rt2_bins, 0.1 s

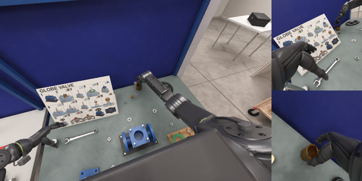R 655 -228 61, -1 1 -100, 100 1 -1, 66, tips 13 0 105, 20 78 106, 5 79 105, -8 34 56, -18 33 50. L 360 302 181, 0 -40 -92, -93 33 -14, 81, tips 13 10 103, 18 -89 104, 3 -90 105, -11 -90 102, -24 -88 86. Base. Head -18 53. Camera 123 -22 723, 57 -19 -80, -31 -95 0

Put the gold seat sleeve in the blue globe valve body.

0 128 128 127 128 128 128 46 128 128 128 128 128 128 128 128 128 128 128 128 128 128 128 128 128 128 128 128 128 0 128 128 128 128 128 128 128 128 128 128 128 128 128 128 128 128 128 128 128 128
